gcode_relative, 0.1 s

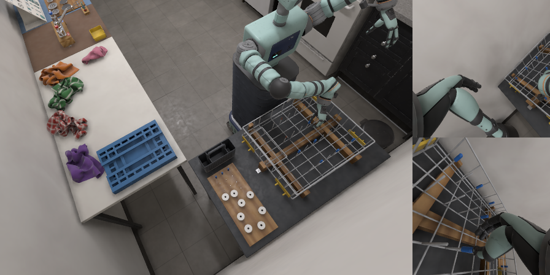R 491 -94 999, -18 -30 -94, 87 -50 -1, 17, tips 7 25 103, 20 55 105, 5 55 105. L 435 154 1366, 0 0 -100, -100 0 0, 81, tips 13 10 103, 18 -89 104, 3 -90 105. Base. Camera 773 -806 2101, -42 16 -89, 52 85 -10

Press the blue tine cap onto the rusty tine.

T1 G91 G1 X0.0 Y0.0 Z0.0 A0.0 B0.0 C0.0 S21.0
T1 M100 (thumb) 1.5 -0.2 0.6
